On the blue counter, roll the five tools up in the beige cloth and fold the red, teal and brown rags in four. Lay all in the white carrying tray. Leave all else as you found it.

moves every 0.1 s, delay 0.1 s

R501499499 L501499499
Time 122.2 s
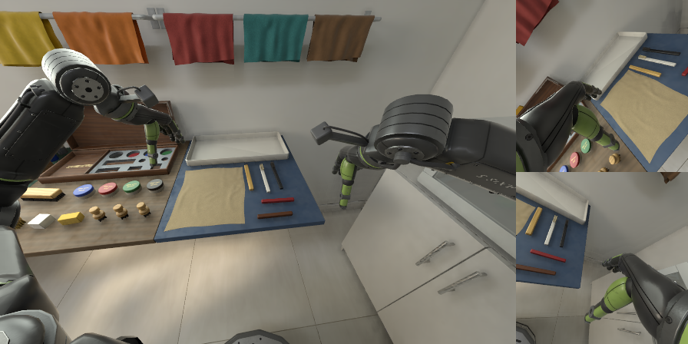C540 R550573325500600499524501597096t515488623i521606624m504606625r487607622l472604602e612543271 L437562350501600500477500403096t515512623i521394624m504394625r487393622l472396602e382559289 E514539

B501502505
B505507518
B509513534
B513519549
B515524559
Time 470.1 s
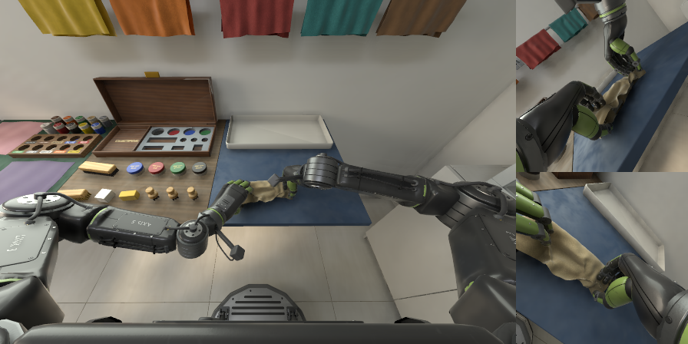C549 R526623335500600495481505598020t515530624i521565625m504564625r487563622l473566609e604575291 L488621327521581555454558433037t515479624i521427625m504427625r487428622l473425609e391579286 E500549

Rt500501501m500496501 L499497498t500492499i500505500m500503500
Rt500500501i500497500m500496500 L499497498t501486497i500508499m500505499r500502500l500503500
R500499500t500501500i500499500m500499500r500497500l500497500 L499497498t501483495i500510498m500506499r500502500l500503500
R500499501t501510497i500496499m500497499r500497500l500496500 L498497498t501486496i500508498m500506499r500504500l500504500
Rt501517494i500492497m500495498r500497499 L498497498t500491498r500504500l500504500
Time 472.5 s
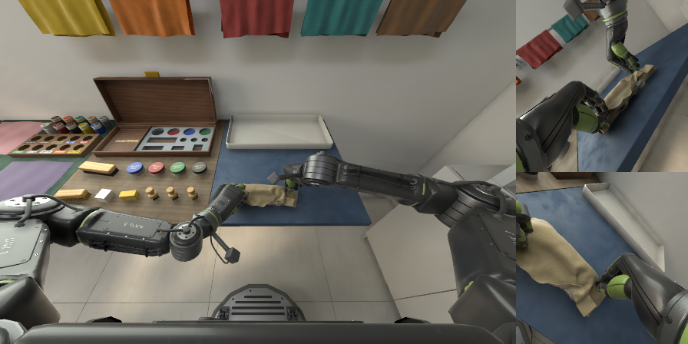C549 R526623336500600495481505598000t514544625i519551626m504549626r487547622l472549609e604575291 L486620325521581555454558433000t516458622i521444624m504442625r487445622l472443609e389578284 E500549

hold
Lt500498500i500502500m500501500r500501500l501501500
Lm500502500r500501500l501501500
Lr500501500l500501500
Lt500498499i500503499m500502499r500502500l500502500
Lt500497499m500502499
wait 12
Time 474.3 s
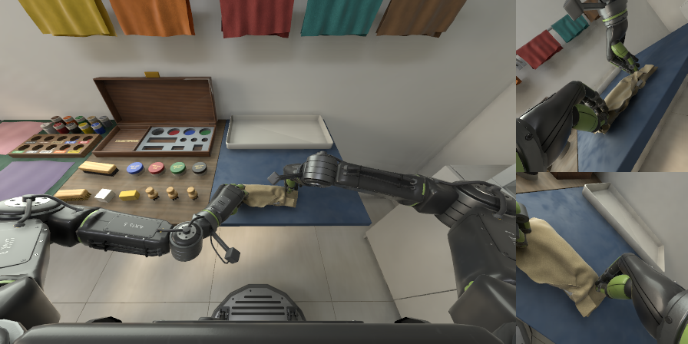C549 R526623336500600495481505598000t514544625i519551626m504549626r487547622l472549609e604575291 L486620325521581555454558433000t516457622i521445624m504444624r487448622l473446609e389578284 E500549

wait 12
R500496498
R501492497t503517493i501488496m500496498r500502500l500502500
R501490497t502505497i501497498m500504499r500507500l500505500
R501490496t501497499i501502499m500506500r500507500l500508500
R501491495t501485500i500511500m500516500r500513500l499516500
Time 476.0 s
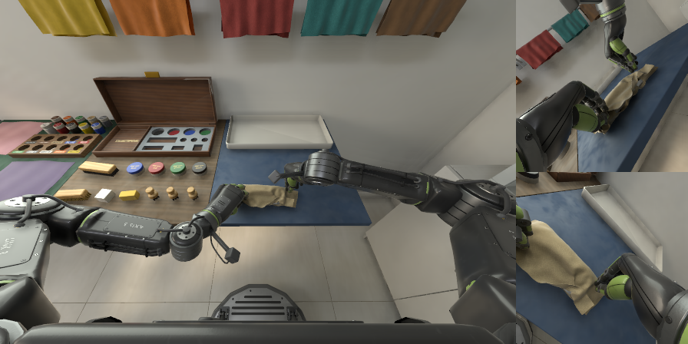C549 R526620335500600495481505598000t514542625i521550626m504551625r487551621l472552609e604574291 L486620325521581555454558433000t516457622i521445624m504444624r487448622l473446609e389578284 E500549

R501491493i500514500m500515502r501509500l500512500
R501492490501499500500i500512500m500509500r501509500l500507500
R501492489501498500500r500506500l501504500
R501494490501498500500
R501495493501498500500
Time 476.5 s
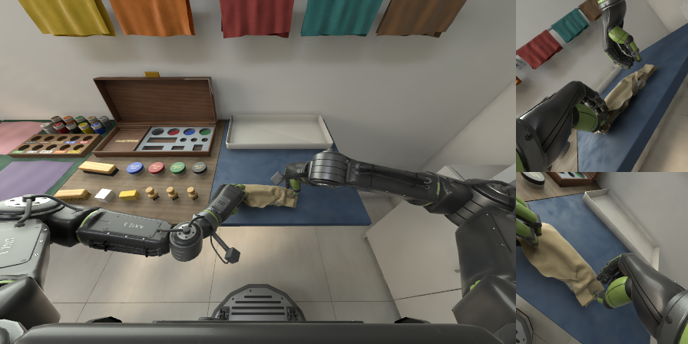C549 R527616331500600496480504598022t515529625i521565625m504565625r488565621l472566609e606572290 L486620325521581555454558433000t516457622i521445624m504444624r487448622l473446609e389578284 E500549

R500497496
R500498498
hold
hold
R500501496501504500500t500496500i500505500m500505500r500505500l500505500
R500502493501508500500
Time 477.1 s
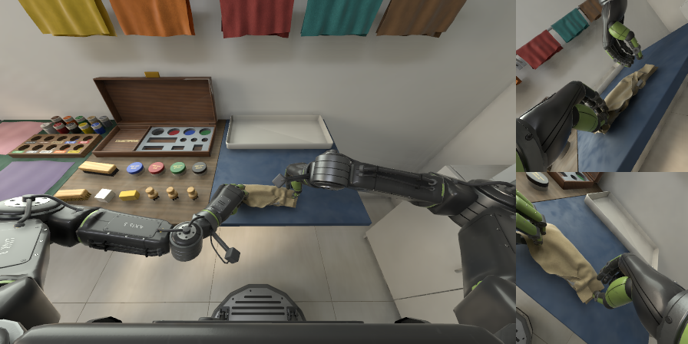C549 R527616330500600497479503598022t515528625i521565625m504565625r487566621l473568609e607572290 L486620325521581555454558433000t516457622i521445624m504444624r487448622l473446609e389578284 E500549

R499503491502510500500e494503504
R500504492502511500500r500501500
R500505493502510500500
R500506494501507500500
R500506496
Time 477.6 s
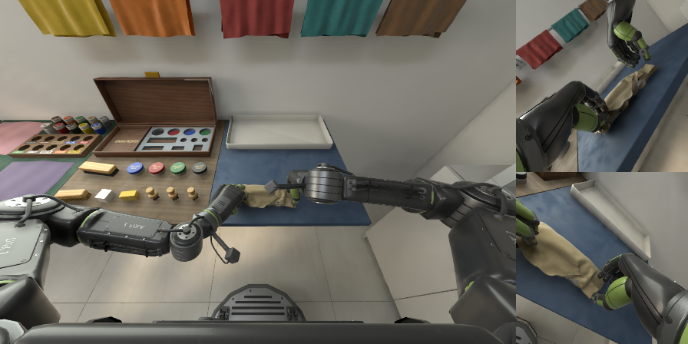C549 R527618326500600500497500600031t515524625i521570625m504570625r487571621l472572609e604575291 L486620325521581555454558433000t516457622i521445624m504444624r487448622l473446609e389578284 E500549

R500508497500501500500
R500510498
R500510499
R500508499
R500505499
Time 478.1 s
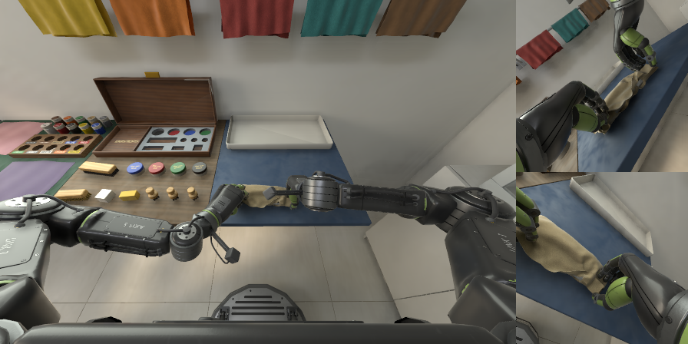C549 R527624325500600500499500600031t515524625i521570625m504570625r487571621l472572609e604578290 L486620325521581555454558433000t516457622i521445624m504444624r487448622l473446609e389578284 E500549

hold
hold
Rt500504500i500495500m500495500r500495500l500496500
Rt501508498i500497499m500498499r500494500l500495500
Rt501516496i500493499m500496499r500494500l500494500
Rt502520494i500491498m500495499r500496500l500496500
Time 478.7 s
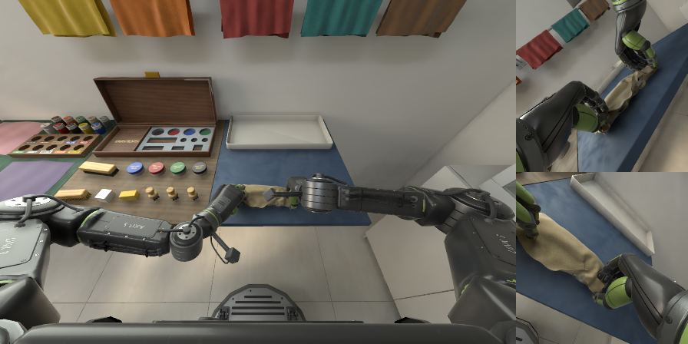C549 R527625325500600500499500600024t515528624i521567625m504567625r487567621l472569609e604579290 L486620325521581555454558433000t516457622i521445624m504444624r487448622l473446609e389578284 E500549

hold
Rt501508498m500497499r500498500l500498500
Ri500497499m500497499r500497500l500497500
Rt500504499i499496499m500497499r500497500l500497500
Rt500505499m500497500r500497500l500497500
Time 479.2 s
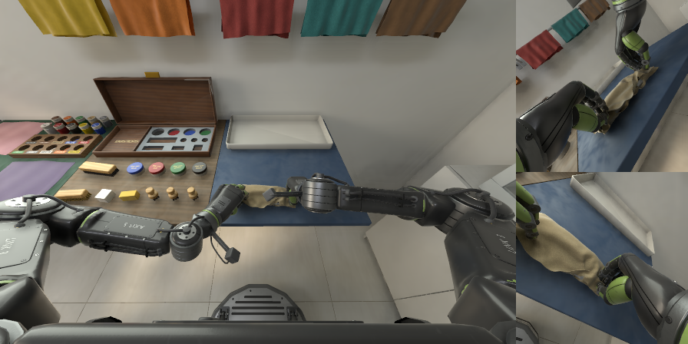C549 R527625325500600500499500600000t517546620i521559623m504562624r487562621l472564609e604579290 L486620325521581555454558433000t516457622i521445624m504444624r487448622l473446609e389578284 E500549

Ri500495499
Rm500498500r500498500l500498500
Rt501506498i500493498m500498500r500498500l500498500
Rm500498500r500498500l500498500
Rt500507497i499492498m500498500r500498500l500498500
hold
Rm500498499r500499500
Rt501508497i500491497m500498499r500499500l501499500
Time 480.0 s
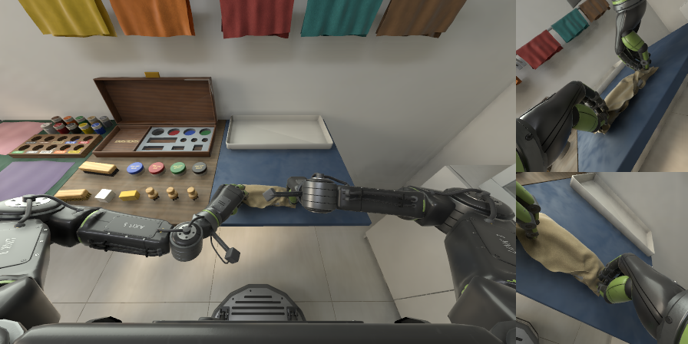C549 R527625325500600500499500600000t516547621i521558625m504557624r487556622l472558609e604579290 L486620325521581555454558433000t516457622i521445624m504444624r487448622l473446609e389578284 E500549

Rr500499500
Rl500499500
Rm500498499r500499500l500499500
Rt500509496
Rm500498500
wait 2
Ri499490497m500498499l500499500
R500497499r500499500 L500497500499500501500
R500494500500498500500 L499494500497500502500
R501490500500497499500m501498499 L498491501495500502500
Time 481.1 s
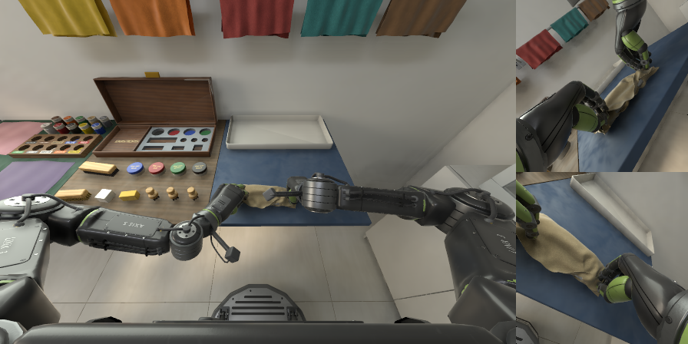C549 R527624325500600500499500600000t516547621i520558625m504555624r487554622l472556609e604579290 L486620326520582554453556432000t516457622i521445624m504445624r487448622l473446609e389577285 E500549

R501487500500496500500 L498489502494501503500
R500486500500495500500 L498488503493501503500
R500485501500495500500 L497487503492501503500
R501484501500495500500 L497487503492501504500e499475507
R501485501500494500500 L497486503492501504500t500496499
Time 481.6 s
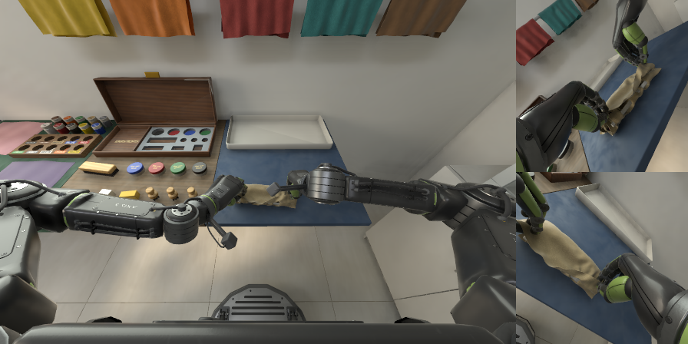C549 R527617326500600500490500600000t516547621i520558625m505555624r487553621l472556609e605575290 L484614327517589542449545426000t516457622i521445624m504445624r487448622l473446609e388569287 E500549

R501485502500494500500e505488500 L497486504492501503500t500497499
R501485504500495500500e506487500 L497486506493501503500
R502484507500495500500 L496486509493500503500
R502484510499495500500 L495485511492500503500
R502484512499494500500 L495485513492501504500
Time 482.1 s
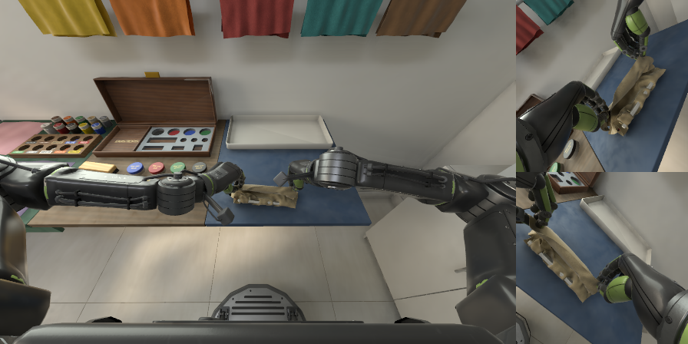C549 R528609329500600500480501598000t516547621i520558625m505555624r487553621l472556609e608569290 L482607330511595529446530421000t516457622i521445624m504445624r487448622l473446609e388556289 E500549

R502485514499494500500 L495487514493501504500t500496499i499504499m500501500
R502488515499494501500 L496489516493500503500t500498499i499503499
R502492516498494500500 L496492517492500503500t500496499i499505499l500501500
R502495518498494500500 L495495519492500504500t500494498i500507498m500502500r500501500
R502498520498494500500 L495499521492500504500t501492497i500508497m500502499
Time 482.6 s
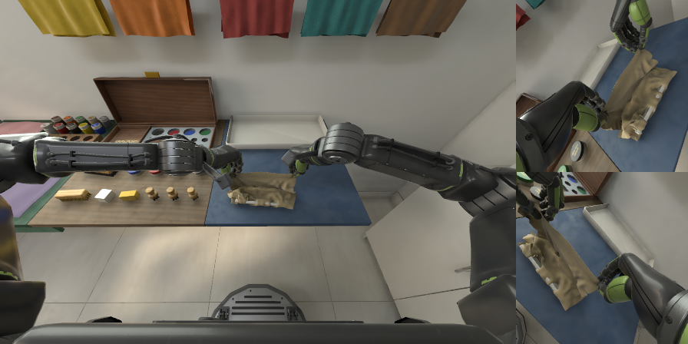C549 R529603337500600496469504595000t516547621i521558625m505555624r487553621l472556609e608565290 L480602338506599514444515419000t516456622i521443626m504446624r487448622l472446609e390545291 E500549

R503500523498494500500 L495501524492499504500t501490496i499510496m500503499l500501500e512488509
R503502526498494500500 L496503526492499504500t501488495i499512496m500503499r500501500
R503503527497494500500t501509496 L496504528493500505500t501488495
R503504526497495500500 L495506527493500504500
R503506525497496500500 L495508525494500504500i498514495m501503498l500501500
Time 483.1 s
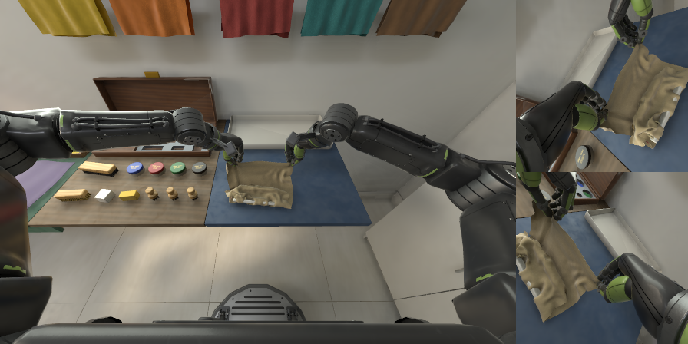C549 R529604351500600491457508590000t517548621i521559625m505555624r487553621l472556609e605564293 L479603351499600499443499418000t517453621i523441626m504447624r487450622l472448609e397540296 E500549

R503510523497496500500 L495511523495500504500r500501500
R504514521497496500500 L495515522495499505500
R504518521497497500500 L495519521495499505500m500503499
R504520519497498500500e487505508 L495522519496500504500
R503520517498498499500e488504507 L495522517497500504500
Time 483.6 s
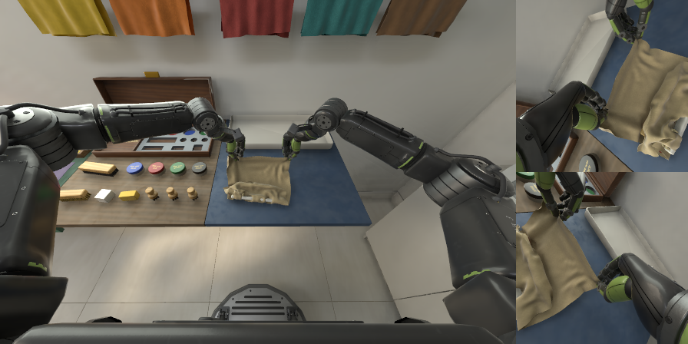C549 R529611363499599485450513586000t517548621i521560626m505555624r487553621l472556609e598567298 L478610363493599488443487419000t517452621i522441626m504447624r487451622l472449609e407543303 E500549

R504518514498499499500 L495520514498499504500
R504518511498500499500 L495519511498499503500e513509506
R503517510498501499500 L495518509
R504516510499501499500 L495517508499500502500
R504515507499500499500 L495516506499500503500
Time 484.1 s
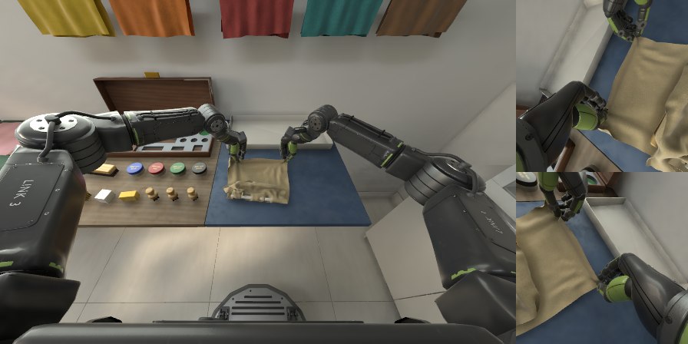C549 R529621370499598481449516584000t517548620i521561626m505555624r487553621l472556609e592569301 L478619370490598484444482419000t517453621i522441626m504447624r487451622l472449609e415549307 E500549

R504512505499500499500 L495512505
R504508503 L495509502
R504503501500501499500 L495505500
hold
hold
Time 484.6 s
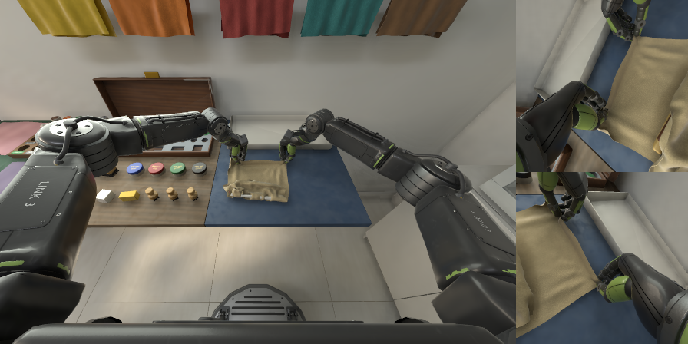C549 R529625372499598479449517584000t517548621i521561626m505555624r487553621l472556609e588572302 L478623372489598484444480419000t517453621i522441626m504447624r487451622l472449609e418552308 E500549

hold
R503501499t499506498i500489497m500499500r500501500l500501500 L496503499t500492496i498513495m500502499r500498500l500499500
R502501499t499495501i500496498m499504501r500506500l499506500 L498503499499500501500t499503500i498505497m500496500r500492500l499494500
R501501499t498483503i500503499m499509501r500511500l501507500 L499503499t498515503i499497499m500490501r500490500l500487500
R500501500t497479503i499506499m500510501r500512500l500510500 L499502499t498519503i499494499m500488501r500487500l500489500
R499499503t498483503m500507501l501508500 L500501502t499517502i500492500
R500496505t499492501l500506500 L499498505t500508501r500494500l500494500
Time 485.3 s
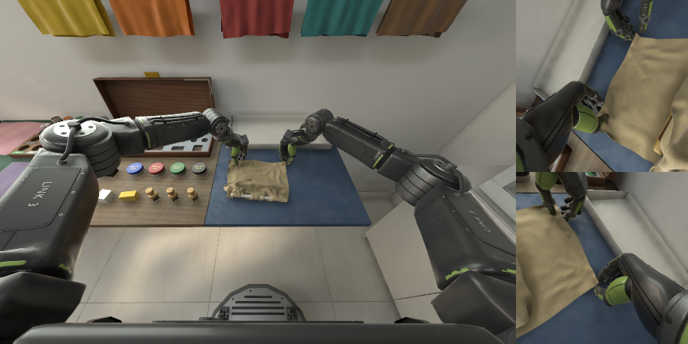C549 R529625372500598479449518584014t516534623i521563625m504563625r487564621l473563609e588572302 L478624372489598483444479420011t515465624i521439625m504438625r487440622l472438609e419553308 E500549

R502493507t500498500 L499495507t500502500i500499500
R503491507t500497500i500503500m500503500r500503500l500504500 L498492507t500503500i500496500m500496500r500495500l500493500
R507485502502500500500 L494486503502500500500t500503500
R512478497503500500500 L490479499503499498500
R517470493505500500500 L485472496505499497500
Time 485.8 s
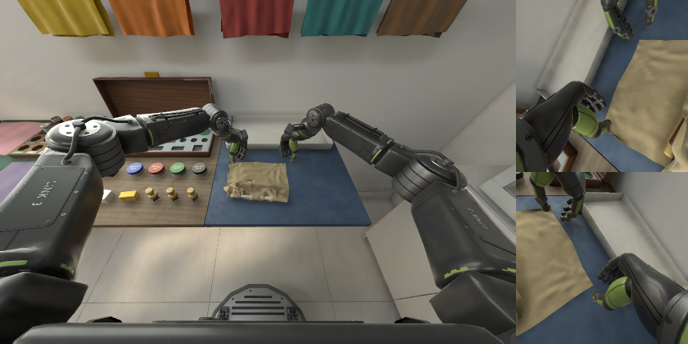C549 R530621376500598480449517584028t515525624i521569625m504568625r487569621l473571609e587570303 L477621376489598484444480420028t515474624i521432625m504432625r487431622l472429609e420552308 E500549

R518467491507500500500 L483468495506500496500e475483489
R518469491507500500500e523488489 L484470495505500496500
R515476493504500500500 L487476496503500497500
R508485497502500500500 L493486498502500499500
L498496499
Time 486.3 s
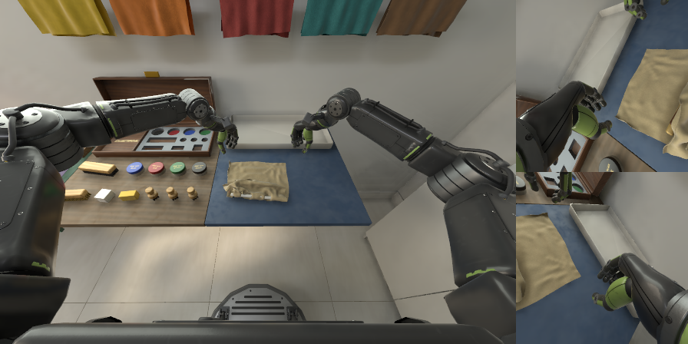C549 R540606373500600491449508586030t515524624i521569625m504569625r487570621l473572609e599564298 L470606375495600493444491418030t515475624i521431625m504431625r487430622l472428609e407544303 E500549

hold
hold
hold
R500499498
Re499498500 L499500499e501501501
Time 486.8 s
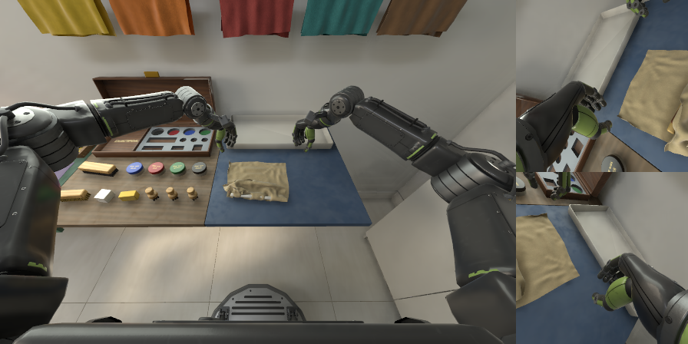C549 R540605373500600491449508586030t515524624i521569625m504569625r487570621l473572609e599563298 L469605374495600493444491418030t515475624i521431625m504431625r487430622l472428609e407544303 E500549

R500500499e499495500 Le501498501
Re498493500 Le502494502
Re498492499 Le502493502
Re498489499 Le502491502
Re498489499 L500500498e503491502
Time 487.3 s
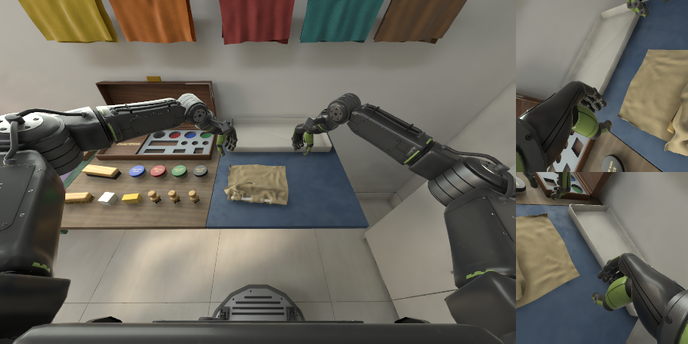C549 R540611373500600491449508586030t515524624i521569625m504569625r487570621l473572609e599566297 L469611375495600493444491418030t515475624i521431625m504431625r487430622l472428609e407547303 E500549

Re498490500 Le503491502
R499499499e498491500 Le503492502
Re497492500 Le503494502
Re497491499 Le503493502
R500498499e497492500 L500498498e503493501
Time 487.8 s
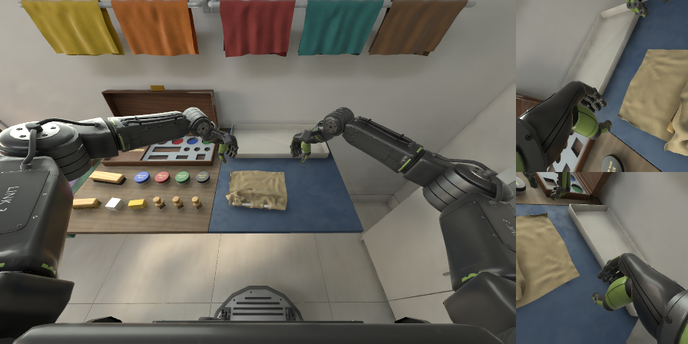C549 R540621373500600491449508586030t515524624i521569625m504569625r487570621l473572609e599570296 L469621374495600493444491418030t515475624i521431625m504431625r487430622l472428609e408551304 E500549

Re498495500 L500499498e502496501
Le502500501
hold
hold
hold
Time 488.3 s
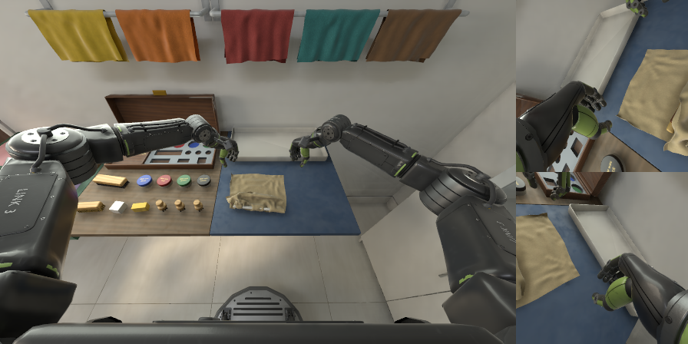C549 R540625372500600491449508586030t515524624i521569625m504569625r487570621l473572609e599572296 L469625374495600493444491418030t515475624i521431625m504431625r487430622l472428609e408554304 E500549

hold
R499498498t500501500 L500498498500500499500t500498500m500501500r500501500l500501500
R496499493501502501500 L499499493500497497500t500496499m500501500r500502500l500502500
R493501487502505501500 L499501487501493495500t501490498i500503499m500502499
R490503482503508501500 L498501482501490494500t500498500i500500501m501500500
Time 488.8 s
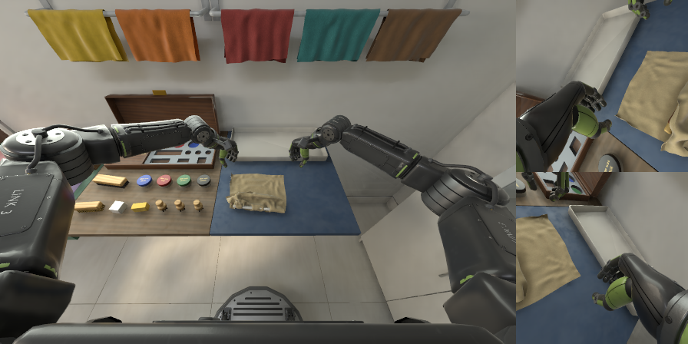C549 R539625371499600492451507587029t515525624i521569625m504569625r487570621l473572609e599572295 L469625373498600493446493416026t515473624i521431625m504432625r487432622l472429609e407554303 E500549

R488504479503509502500 L498502478500488493500t501493499i500503500m500502500
R486505477503509502500 L498503476500487492500t501488496i500507498m500504499e483502489
R486506476503510502500 L498504476500487492500t499504501i500501500m500501500e483504488
R485506476503510503500 L499504476500487492500t499509502m500499501e484506488
R486507476502509503500 L499506477500488493500t499509502i500496501r500501500l501502500
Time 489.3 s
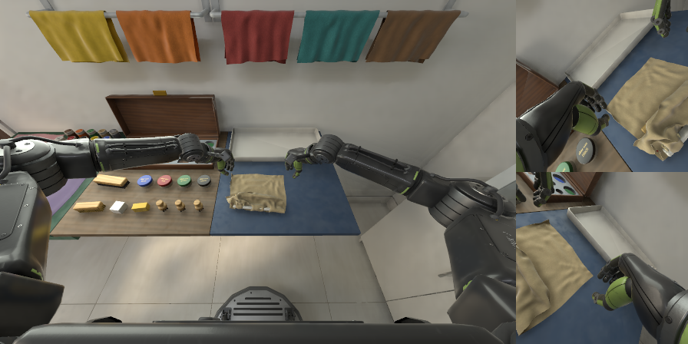C549 R532629360495600498467500594029t515525624i521569625m504569625r487570621l473572609e603576291 L469628362513599495467500406016t515466623i521435625m504435624r487432622l472430609e397555297 E500549

R486509475502509502500 L500508477500489495500t500503501i500500501m500500501
R486512474502509502500 L500509478500490496500i500501500m500501500r500501500
R485515473501509502500 L501513477500491496500
R486516474500509502500 L501514478500492497500
R487514477500507502500 L501512481500493498500
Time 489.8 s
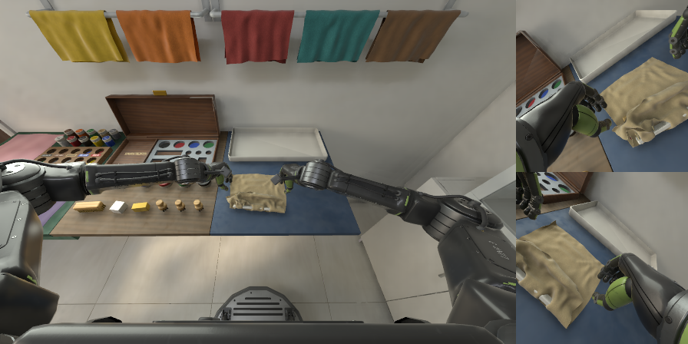C549 R524635347491600503484496599029t515525624i521569625m504569625r487570621l473572609e603584288 L469633350522597499485502401023t515472624i521434625m504434625r487433622l473432609e391562291 E500549

R491511482501505501500 L501509486500495498500
R495506490 L501505492
R498502496500501500500
hold
hold
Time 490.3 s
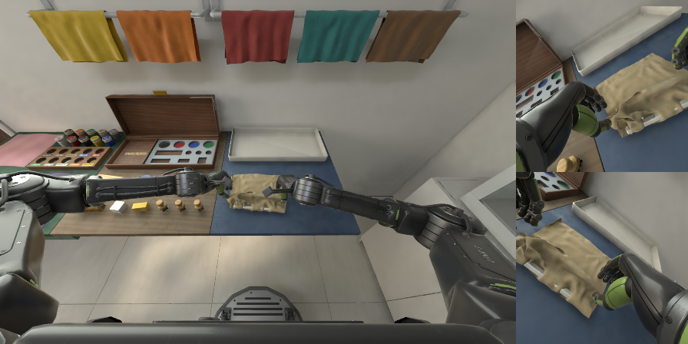C549 R521639341489599504491495599029t515525624i521569625m504569625r487570621l473572609e600590286 L469637345524597500491503400023t515472625i521434625m504434625r487433622l473432609e390567289 E500549

hold
hold
R501503499 L500504499
R501508499 L501509498e503503502
R501512499 L501513498e504505502
R500513499 L501514499
